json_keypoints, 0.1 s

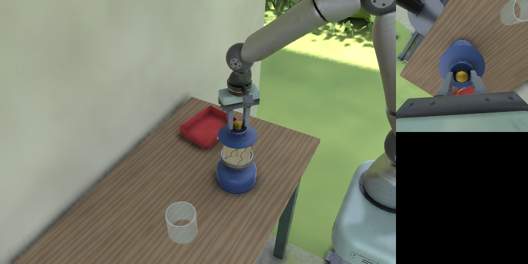R 490 33 247, 0 0 -100, 68 74 0, 37. Base. Camera 117 798 940, 43 -63 -65, -85 -53 -5
{"arm": {"points": [490.2, 32.5, 367.4, 470.9, 12.0, 247.3, 509.6, 54.0, 247.5]}, "base": [0.0, 0.0, 0.000]}

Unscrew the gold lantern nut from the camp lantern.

{"arm": {"points": [489.9, 32.5, 367.3, 465.2, 18.9, 247.2, 515.0, 46.9, 247.4]}}
